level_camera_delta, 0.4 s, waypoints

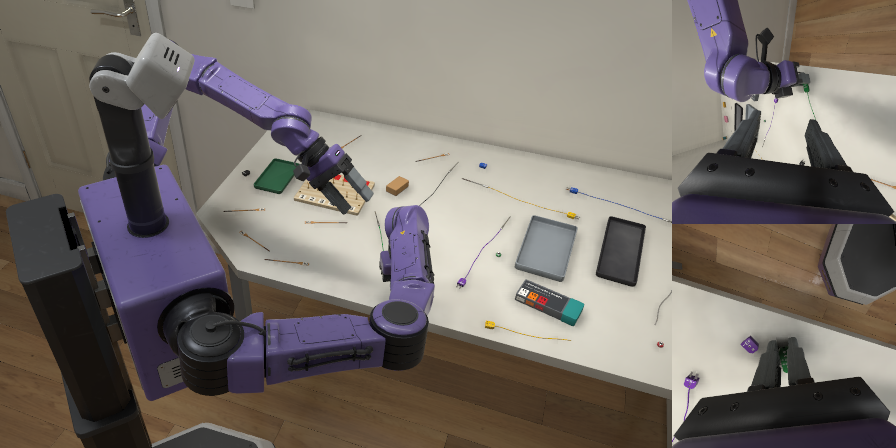R 143 1064 1008, 0 100 0, -99 0 -13, 15. L 40 859 1095, 64 71 -30, -64 71 29, 63. Base. Camera 1078, 0 65 76, 100 0 0

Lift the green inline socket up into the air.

R500485500500500500485
